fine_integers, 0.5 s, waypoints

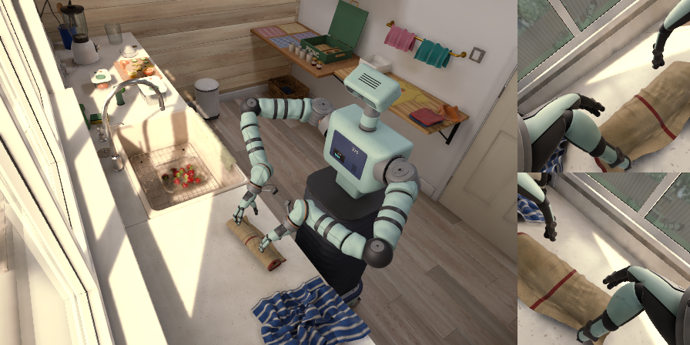R 485 -76 984, 0 20 -98, 99 11 2, 79, tips 12 -6 104, 17 85 105, 3 85 106. L 469 77 985, 4 -18 -98, -99 -11 -2, 79, tips 13 7 104, 18 -85 105, 3 -85 105. Base. Camera 966 700 2063, -41 -62 -67, -86 51 6
48488,-7579,98414,-19991,-22362,-2158,7853,1249,-609,10411,1747,8524,10531,332,8484,10566,46920,7742,98452,22466,-20212,2338,7890,1275,653,10428,1813,-8512,10513,332,-8482,10534,0,0,0

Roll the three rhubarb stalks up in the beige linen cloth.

50796,-7224,95705,-20028,-22217,-2034,8060,1254,-902,10345,1740,8737,10476,338,8763,10552,49287,7827,95742,22264,-20126,2175,8060,1282,898,10365,1806,-8755,10452,337,-8752,10523,2,-10,-1
